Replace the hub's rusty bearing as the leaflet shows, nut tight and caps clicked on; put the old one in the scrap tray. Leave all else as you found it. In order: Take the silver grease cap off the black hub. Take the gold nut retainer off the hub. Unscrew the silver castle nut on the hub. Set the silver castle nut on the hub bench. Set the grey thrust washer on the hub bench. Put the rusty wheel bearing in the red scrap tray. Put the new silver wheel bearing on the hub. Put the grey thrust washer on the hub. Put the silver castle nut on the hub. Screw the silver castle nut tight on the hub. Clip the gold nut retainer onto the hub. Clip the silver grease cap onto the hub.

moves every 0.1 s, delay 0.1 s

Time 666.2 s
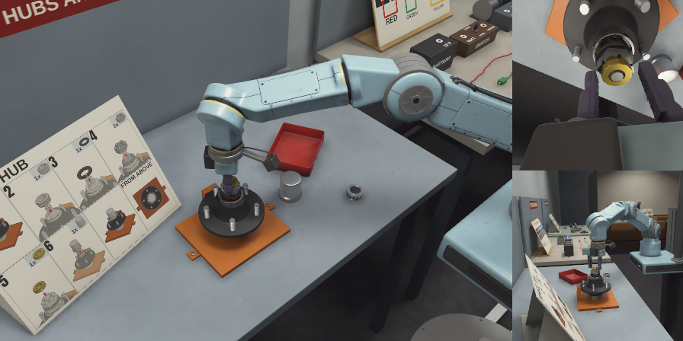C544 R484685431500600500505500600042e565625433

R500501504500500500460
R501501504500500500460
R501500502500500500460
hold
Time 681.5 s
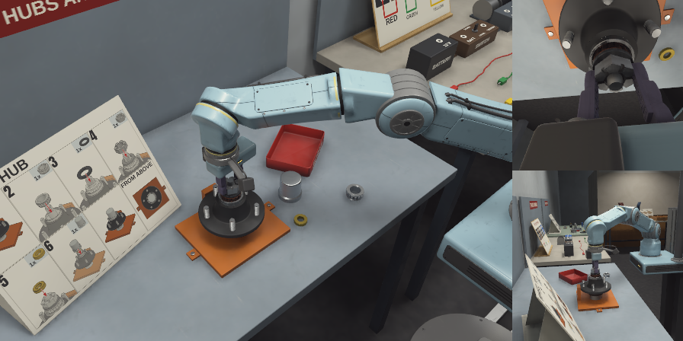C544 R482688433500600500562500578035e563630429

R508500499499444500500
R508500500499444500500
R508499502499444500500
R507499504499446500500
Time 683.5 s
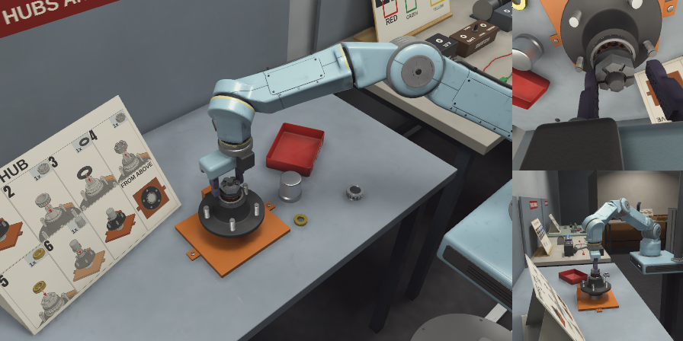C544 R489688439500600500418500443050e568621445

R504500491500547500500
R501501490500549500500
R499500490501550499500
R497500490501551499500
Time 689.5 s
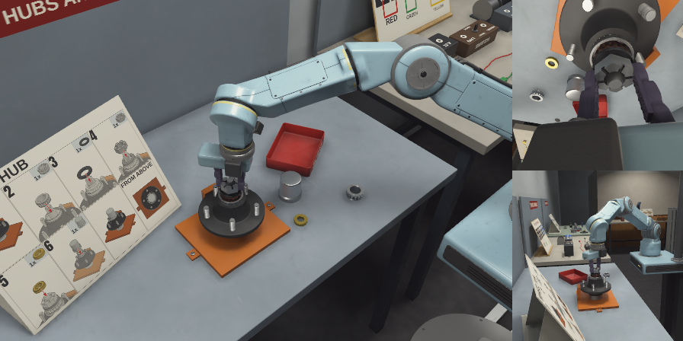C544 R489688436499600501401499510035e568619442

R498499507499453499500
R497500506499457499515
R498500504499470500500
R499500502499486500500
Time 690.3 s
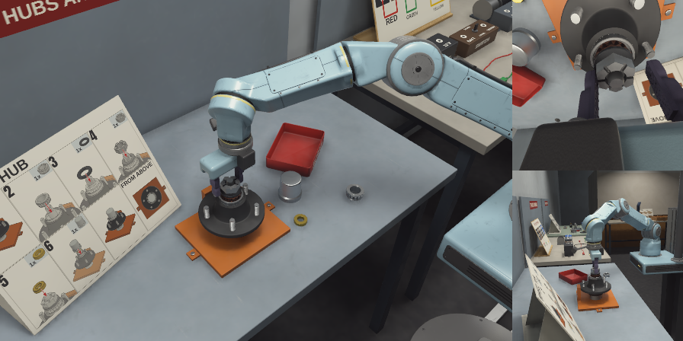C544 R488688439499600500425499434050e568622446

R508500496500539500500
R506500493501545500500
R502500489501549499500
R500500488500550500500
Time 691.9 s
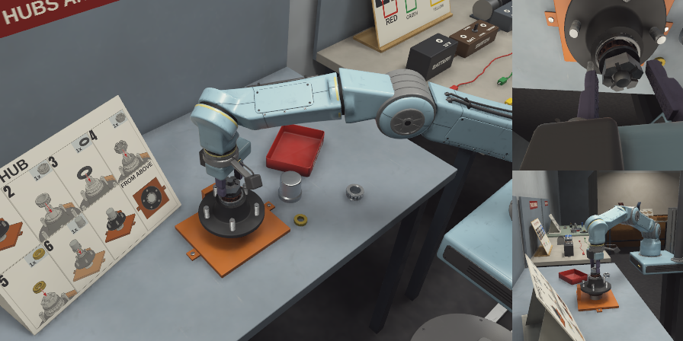C544 R481687431499600500563501578050e562632429

R495501510500555500500
R497500512500554500500
R499500511500552500500
R501501511500551499500
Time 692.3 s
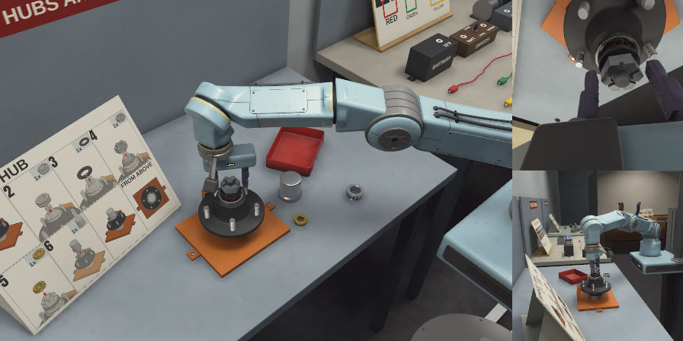C544 R478687436500600500600500507050e560640430

R504500510500550499500
R506500509501550500500
R507499507501549500500
R508499505500548500500
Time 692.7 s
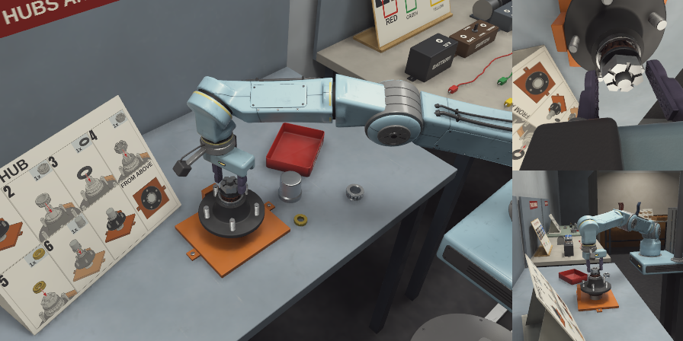C544 R480688440500600500577500436050e561636431

R509500502500545500500
R509499497500535500500
R505500496500518500500
R501500499
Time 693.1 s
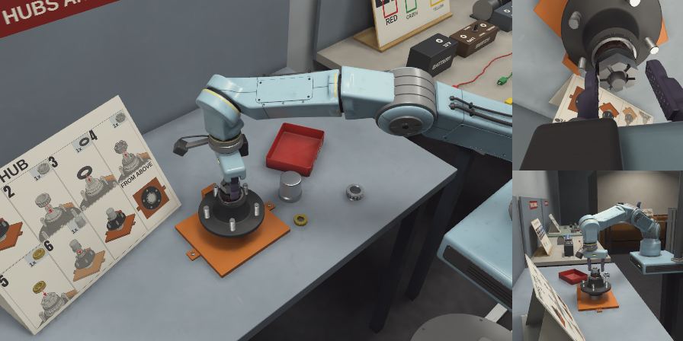C544 R483688441500600500524500403050e563628427

hold
hold
R500500499500499500460
R500500499500500500460
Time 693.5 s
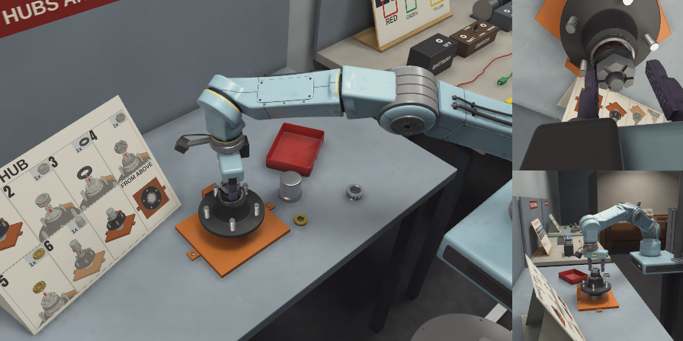C544 R484688441500600500519500402050e564628427

R500500499500500500460
R500500499500500500460
hold
hold
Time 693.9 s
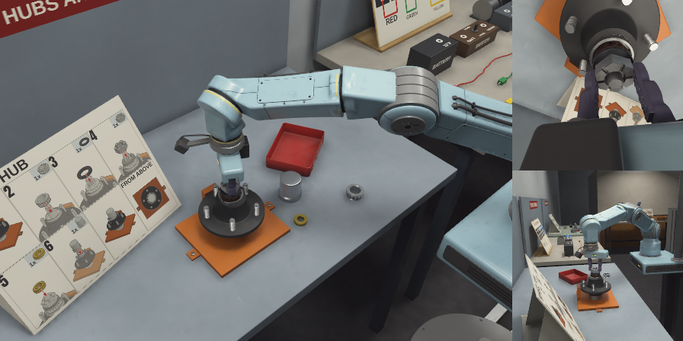C544 R484688441500600500519500402035e564628426

R499500500500493500500
R497500499500478500500
R495500498500464500500
R494500497499455500500
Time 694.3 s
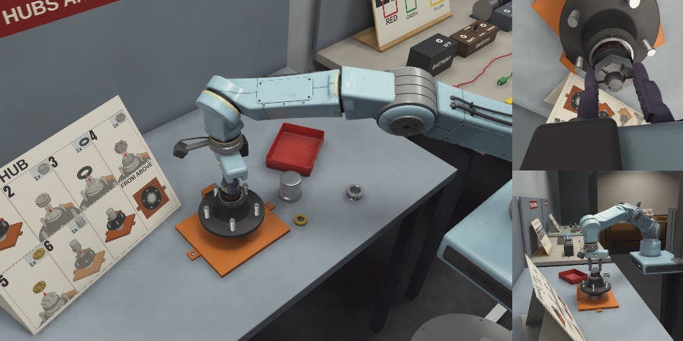C544 R483687440500600500540500408035e563628427

R494500495499451500500
R495500494499449500500
R496500493499449500500
R498500493499448500500
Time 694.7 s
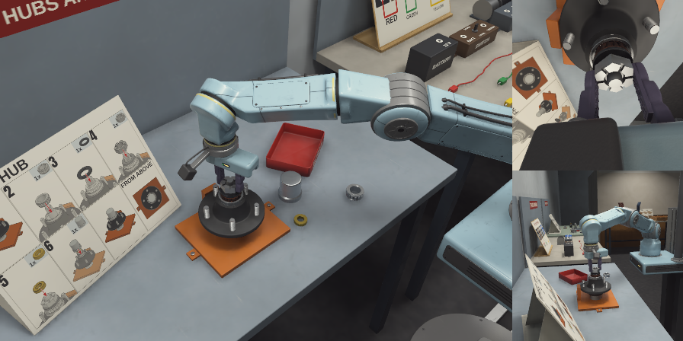C544 R481687438500600500591500459035e562633429

R499500493499448500500
R501500492499447500500
R502500493499446500500
R504500493499446500500
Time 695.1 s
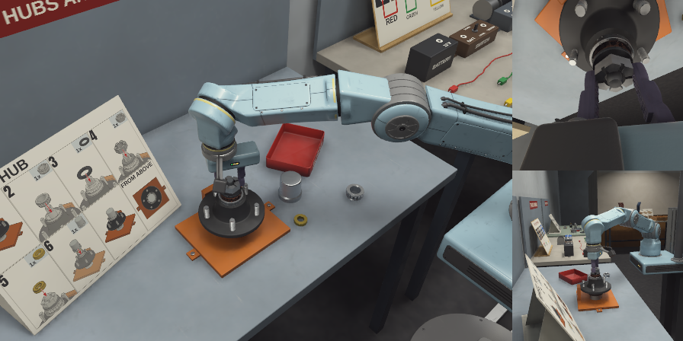C544 R481687435500600500593500537035e562634430

R505500494499446500500
R507500495499444500500
R508500497499443500500
R508500499499443500500e506485512
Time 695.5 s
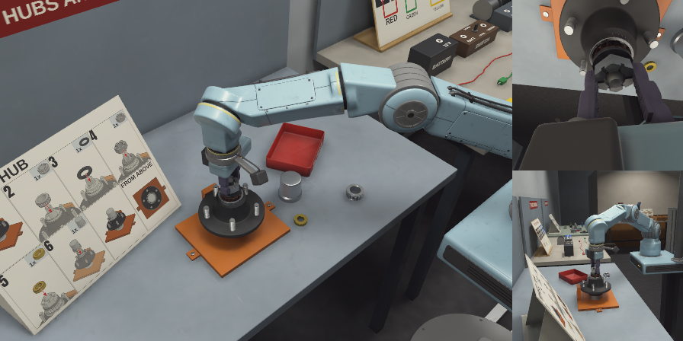C544 R483687432500600500536500593035e563628430

R508500500499445500500
R508500502499445500500
R507500504498445500500
R506500505498447500500
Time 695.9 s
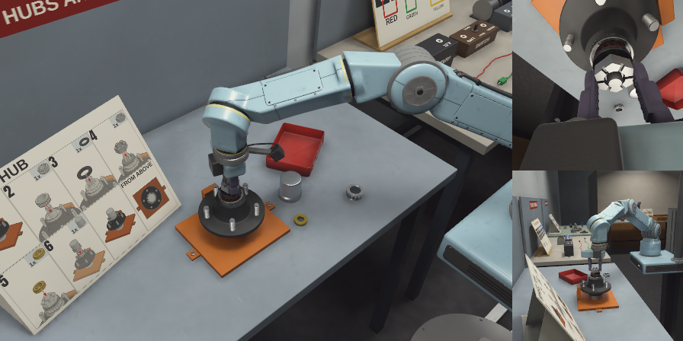C544 R487687432500600501455499589035e566622435

R505500506498447500500
R504500507499447500500
R503500507499449500500
R501500508499449500500
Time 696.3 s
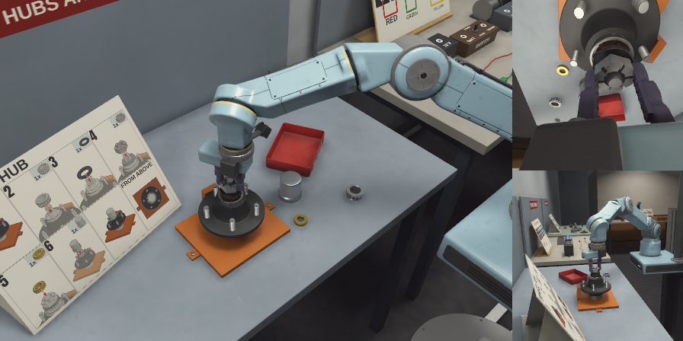C544 R489687435499600501405499530035e568619440

R500500508499451499500
R498500507499451499500
R497500506499455499500
R497500505499461500515
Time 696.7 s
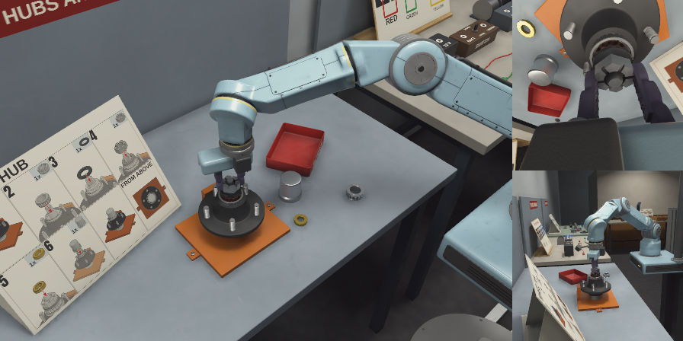C544 R489687438499600500409500459035e568620445

R498500503499476500500
hold
hold
R500500500500503500500
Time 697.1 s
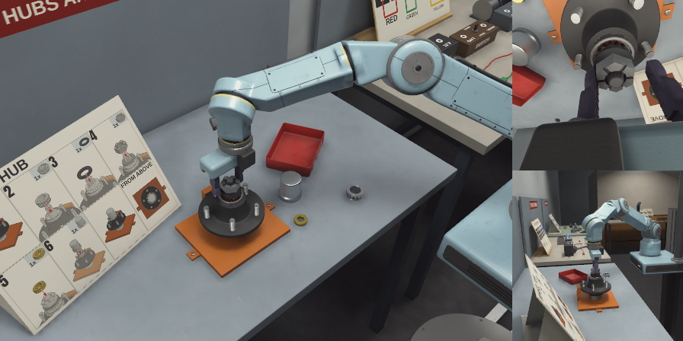C544 R488687439499600500425499434050e568622447

R504500499500517499500
R508500497500533499500
R507500495500542500500
R504500492500547500500
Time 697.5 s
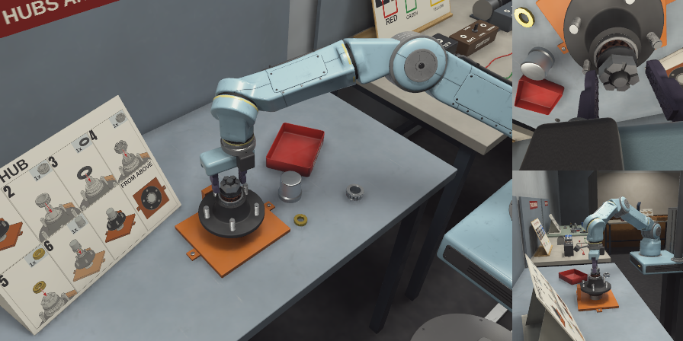C544 R490687438500600500407500463050e569620446

R501500490501549500500
R499500489501550499500
R498500489500551499500
R495500490500553500500
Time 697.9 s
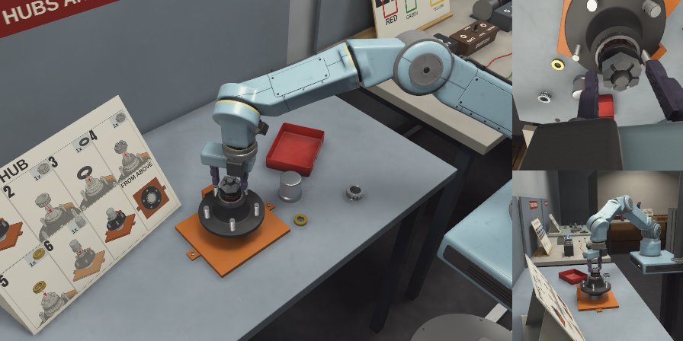C544 R490687434500600500406500535050e569617441

R492500491501554500500
R491500493501555499500
R489501495500556499500
R489500497500556500500
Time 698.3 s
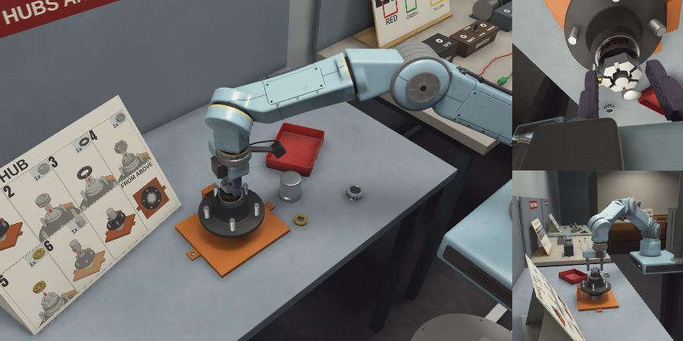C544 R487687431500600500461500592050e567620435

R489500499501555500500
R488500501501556499500
R488501504500556499500
R490501507500556500500
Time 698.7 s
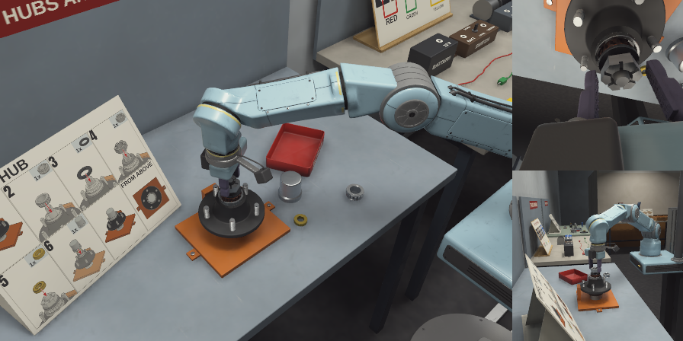C544 R482687431500600500543500590050e564628430

R492500509500556500500
R494500510500556500500
R496501511500555499500
R498500511500553499500
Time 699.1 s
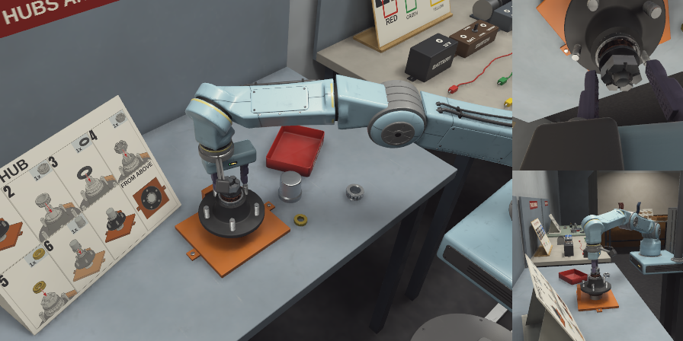C544 R479687435500600500596501528050e561637430

R500501511500551500500
R502501510501550500500
R504499509500548500500
R505500508500548499500
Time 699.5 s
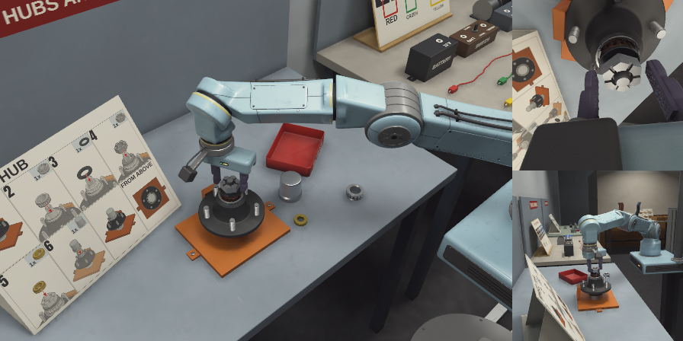C544 R479687439500600500589500454050e560639431

R508499508500549500500
R509500504500547500500e507477497
R510499499500542500500
R507500498500529500500
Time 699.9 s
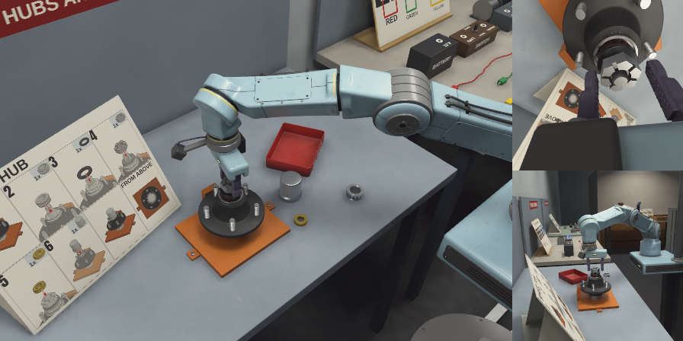C544 R482687441500600499537500407050e562631430

R503499497500513500500
hold
hold
R500500500500500500460
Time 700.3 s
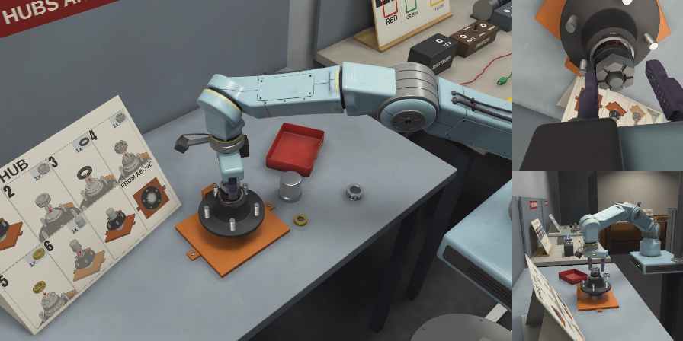C544 R484687441500600500519500402050e564627428

R500500500500500500460
R500500500500500500460
R500500500500500500460
hold
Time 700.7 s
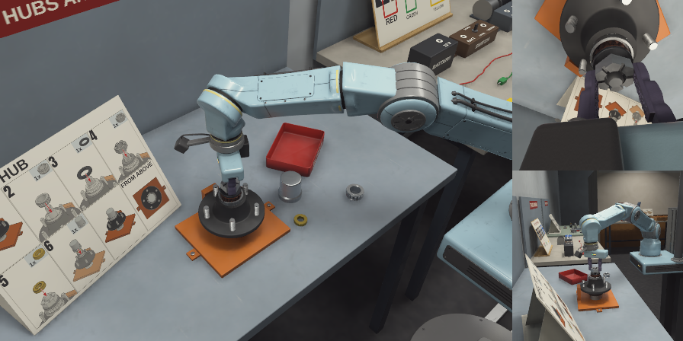C544 R484687441500600500519500402036e564627428

hold
R499500500500496500500
R497500499500481500500
R495500498500466500500
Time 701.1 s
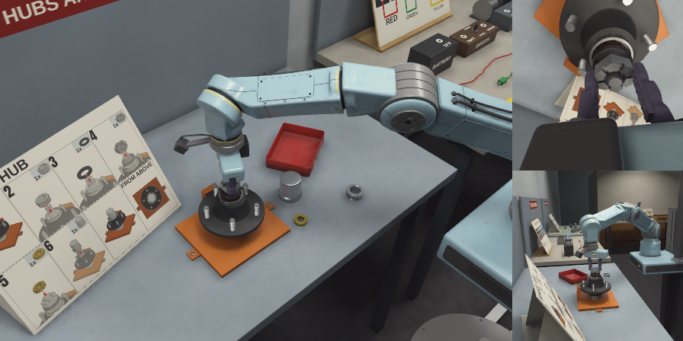C544 R484687440500600500524500403035e564627428

R494500497500456500500
R494500496500451500500
R495500495499449500500
R496500494499448501500
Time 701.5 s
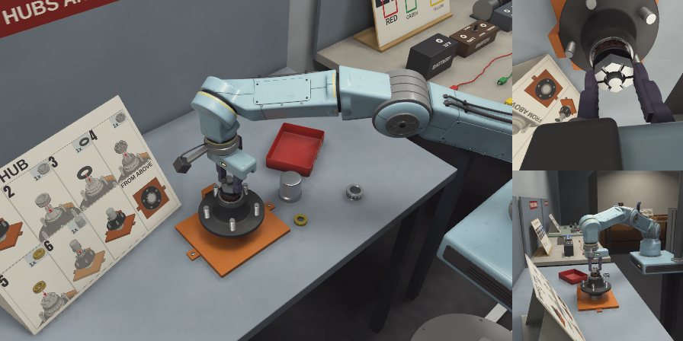C544 R481687439500600500580500439035e562632430

R497500493499449501500
R499500493499449500500
R500500493499448500500
R502500493499447500500
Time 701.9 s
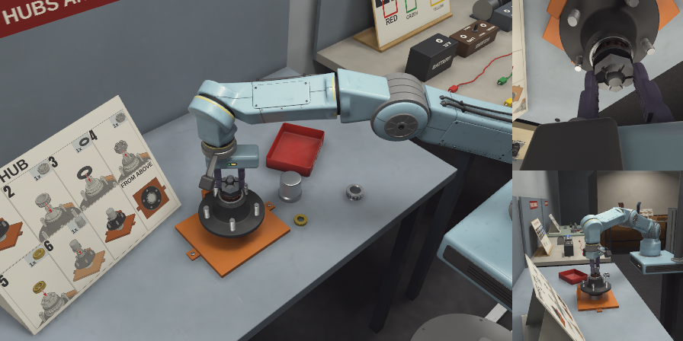C544 R480687436500600500599500512035e562634431

R504500493500446500500
R505500494500445501500
R506500495499444500500
R507500497499444500500
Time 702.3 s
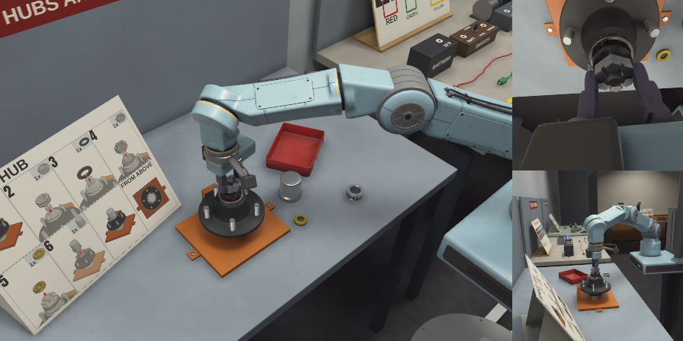C544 R482687433500600500559500581035e563630431

R508500498499443501500
R508499500499443501500
R508499502499444500500
R507499503499446500500
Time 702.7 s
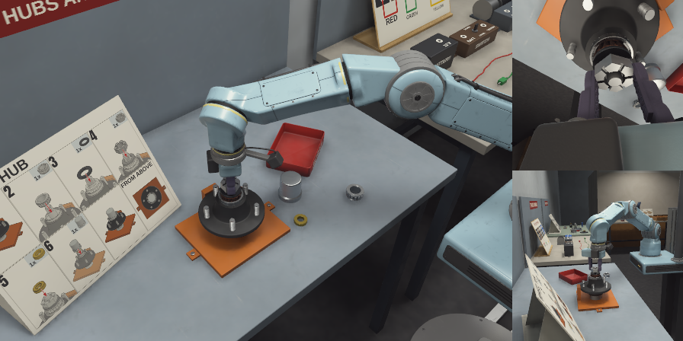C544 R486687432500600501478499598035e565624433

R506498505498447500500
R506498506498447500500
R504497507498449500500
R503497506499454500500
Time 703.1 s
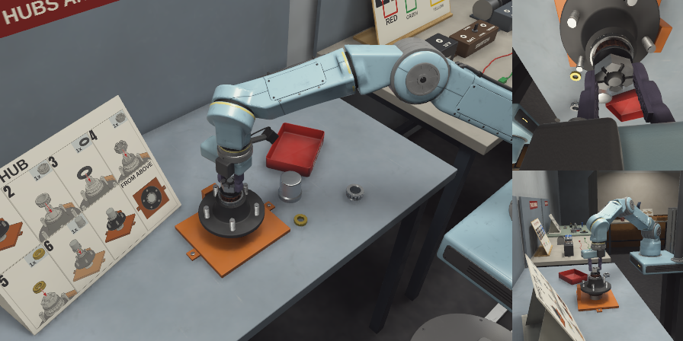C544 R488687434500600501415499553035e568620439

R501497506499462500500
R501497504499478500500
hold
R500500500500499500500
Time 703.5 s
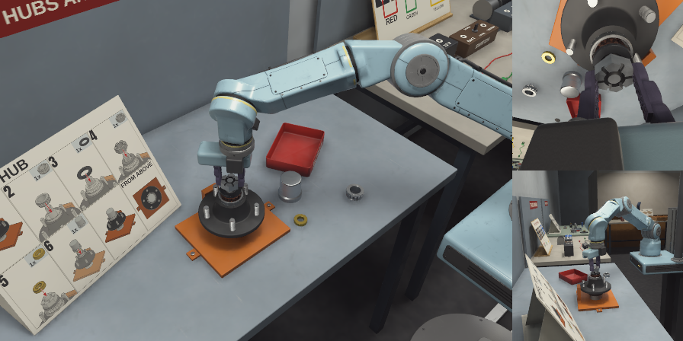C544 R489686436500600500401500511035e568619443

hold
R500500499
hold
hold
R500496500
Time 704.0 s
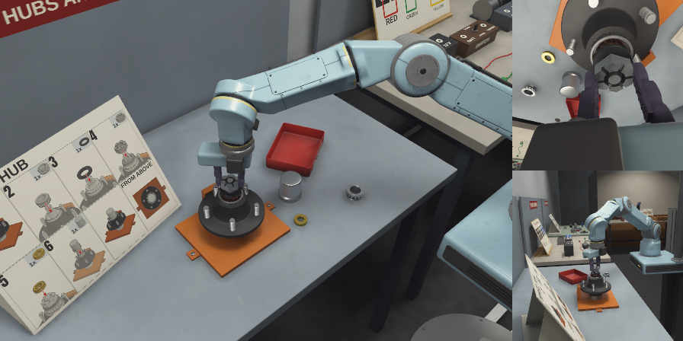C544 R489686436500600500401500510035e568619443

R500489500
R500485500
R500484500
R502484498500504500500
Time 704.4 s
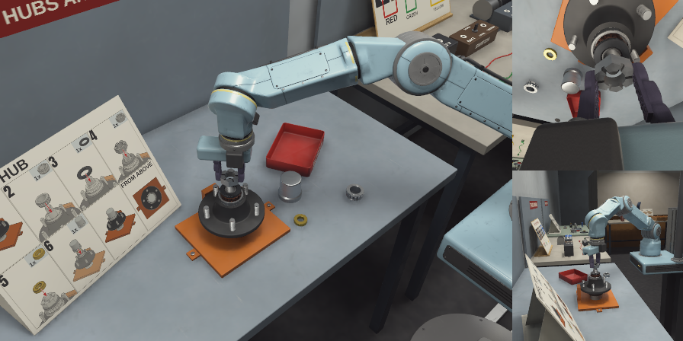C544 R489682436500600500401500510035e569618442

R506484494500510500500
R516491486500517500500
R527502476500525499500
R534514470501532499500e519467479
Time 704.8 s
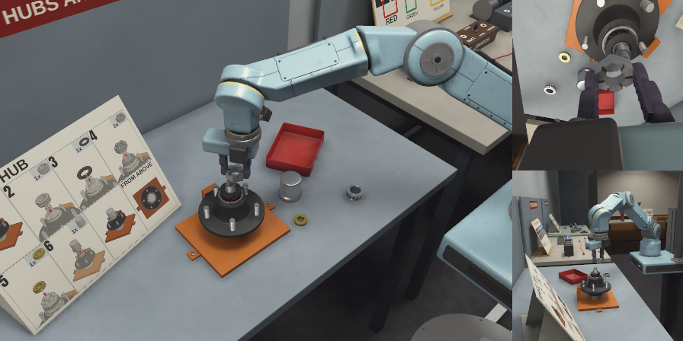C544 R494677431500600499404500529035e572612441

R534524469501535500500e517472471
R532532470501537500500
R529538474500538500500
R524543476500538500500
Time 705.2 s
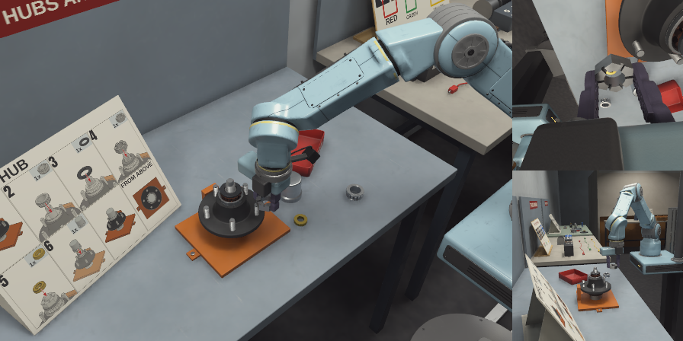C544 R508689418500600500433500574035e579601431

R520547479500538499500
R514550484500538499500
R508550490501536500500
R504545494501529500500
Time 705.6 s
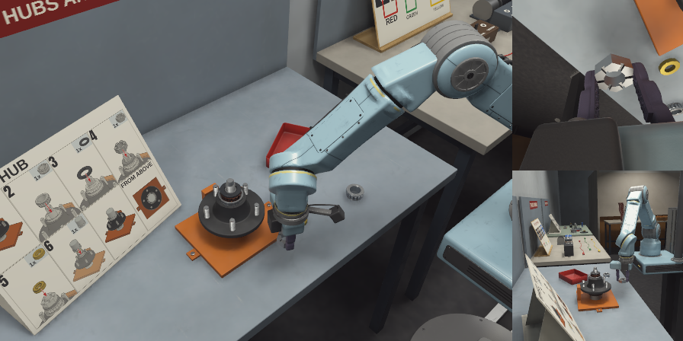C544 R515709410500600499483501599035e577604422

R501534497500516500500
R499522500500506500500
R500512500
R500505499
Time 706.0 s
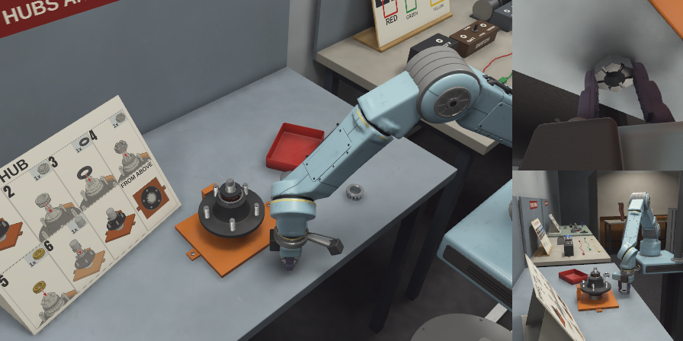C544 R515723409500600500504500600035e571613417

hold
R500501500500500500500
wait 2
R500501500500500500515
hold
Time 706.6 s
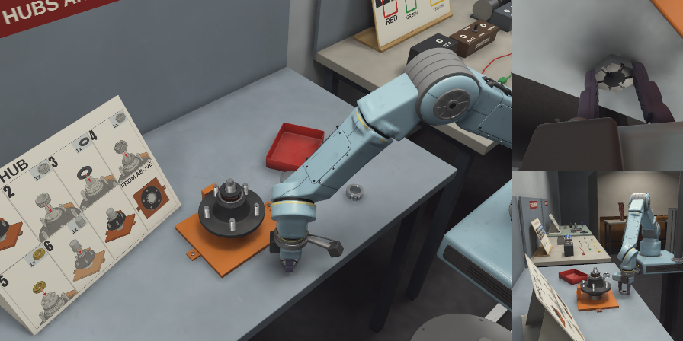C544 R515723409500600500504500600035e571613416

hold
hold
R500495499
R500486497
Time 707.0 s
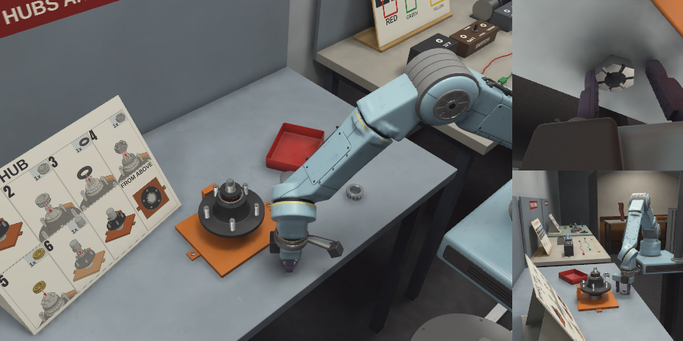C544 R515724409500600500504500600050e571614416

R499474497500500500507
R496462501
R492455505
R487452509
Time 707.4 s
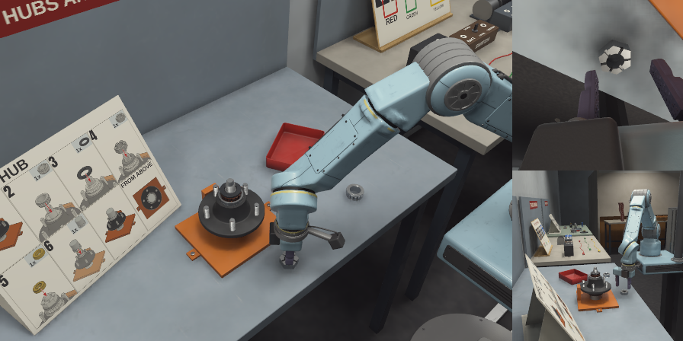C544 R515713408499600500504500600057e575608417

R481454512
R476457515
R472461518
R469465521
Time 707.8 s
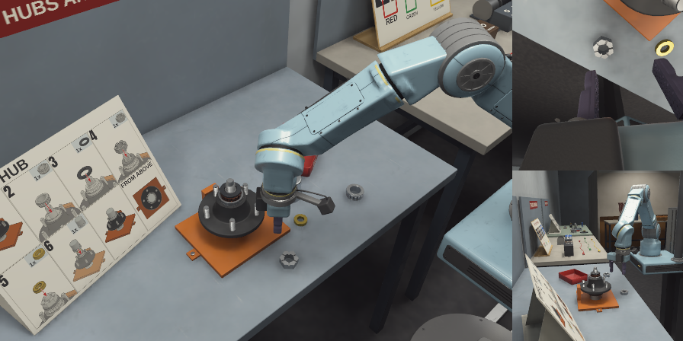C544 R507693414499600500505500600057e578602420

R467471522
R467478522
R467486522
R471500520
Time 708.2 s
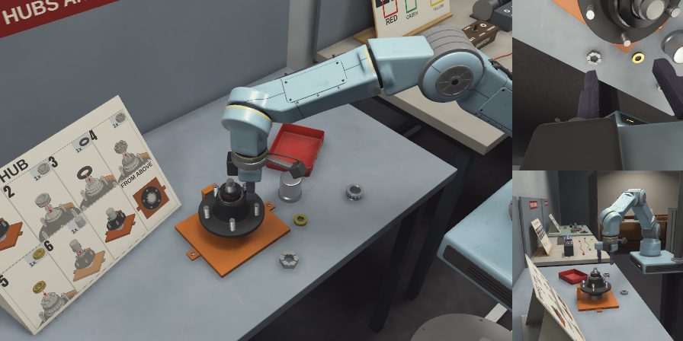C544 R494679423500600500504500600057e573609425

R477514516
R487525508
R496528502
R500523500
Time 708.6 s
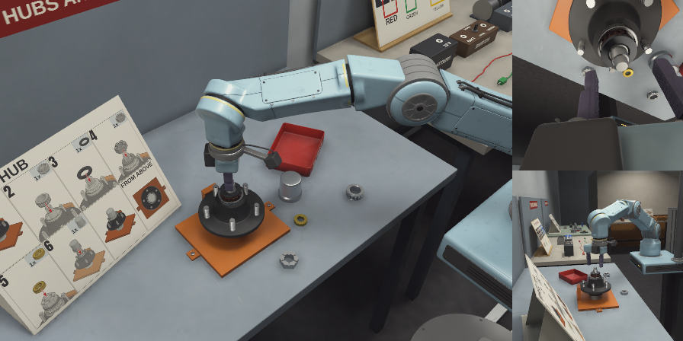C544 R484683429500600500504500600057e565624428

R500516500
R500508500
hold
hold
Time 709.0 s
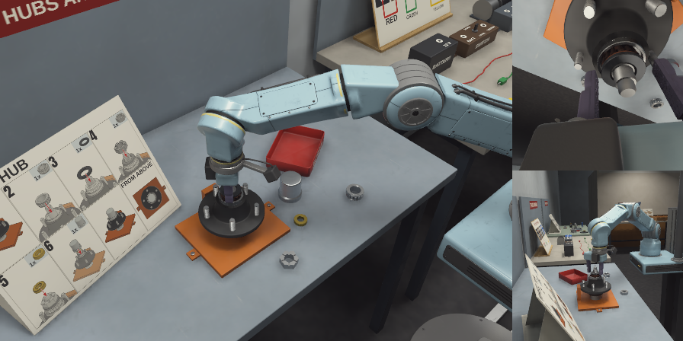C544 R484691429500600500504500600057e564626428

hold
R500500503
R500500505499500500460
R500500504499500500460
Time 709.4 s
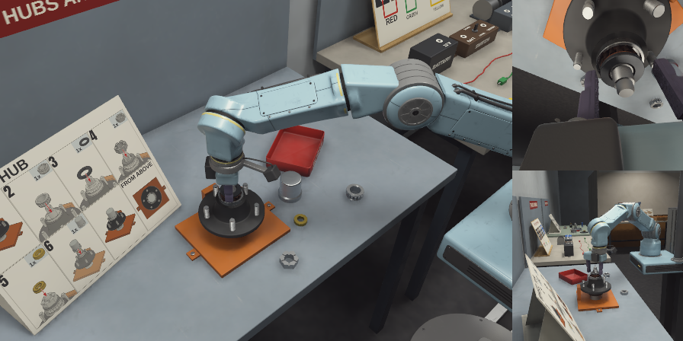C544 R484691430500600500504500600057e564626428

R500500501500500500460
R500500500501500500460
R500500500500500500490
R500500500500500500490
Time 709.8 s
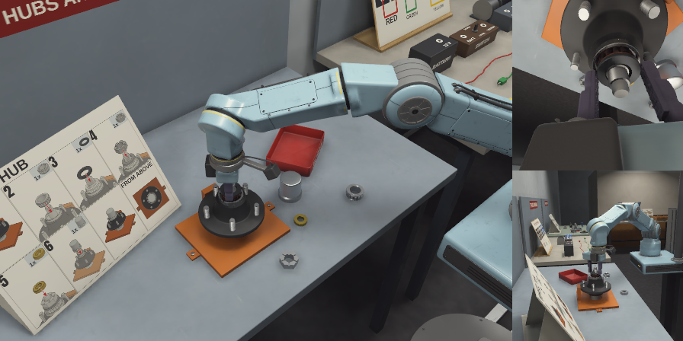C544 R484690431500600500504500600044e564626429

R500499500500500500490
R500493500
R500486500
R500476500
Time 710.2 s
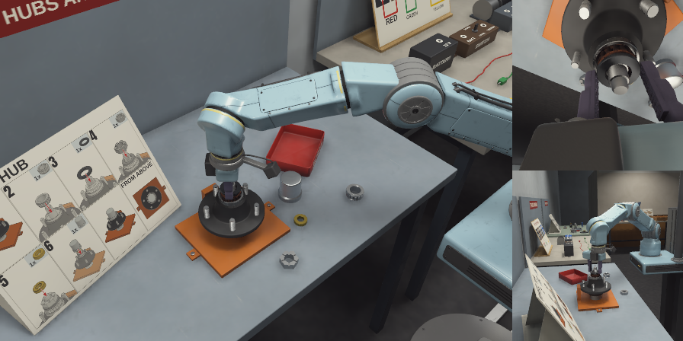C544 R484689431500600500504500600044e565625429

R501471497
R505476486
R511486472
R515500460
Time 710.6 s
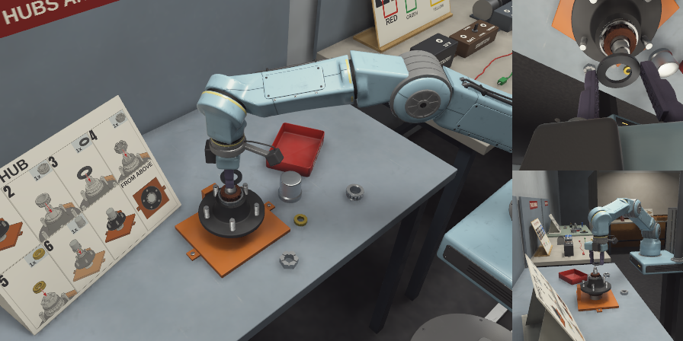C544 R486679427499600500505500600044e566621428

R517510456
R517521456
R516528459
R514535465
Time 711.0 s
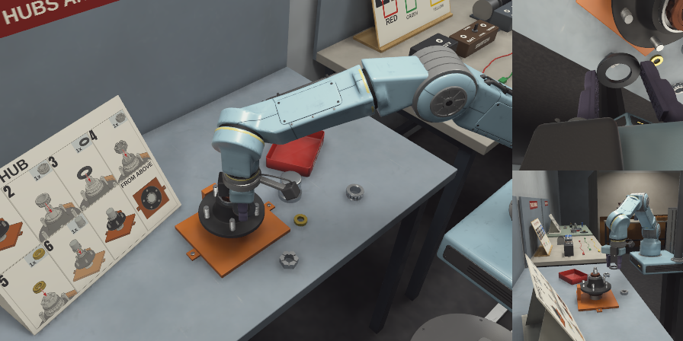C544 R493684408500600500504500600044e571614418

R512541470
R510546476
R507548483
R504548489
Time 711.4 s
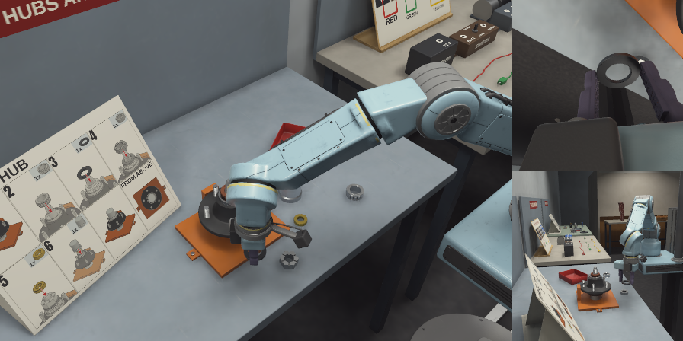C544 R497703396500600500504500600044e570617411

R502546494
R502537498
R501526500
R500515500
